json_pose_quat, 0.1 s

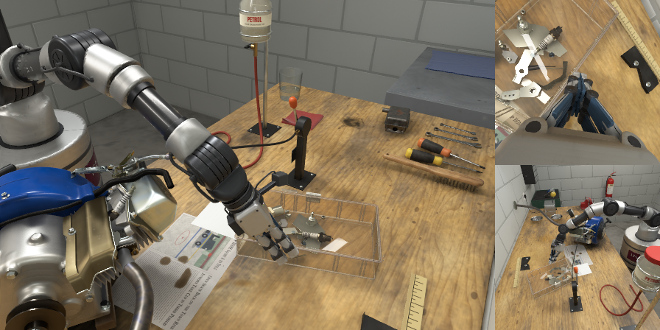R 613 -488 61, 52 -12 -85, -1 -99 13, 0. Camera 438 -1006 637, 16 82 -55, 98 -19 -1
{"arm": {"position": [0.613, -0.488, 0.061], "rotation": [0.065, 0.961, 0.012, 0.269], "gripper": 0.000}}

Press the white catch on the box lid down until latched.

{"arm": {"position": [0.618, -0.469, 0.061], "rotation": [0.063, 0.961, 0.013, 0.269]}}
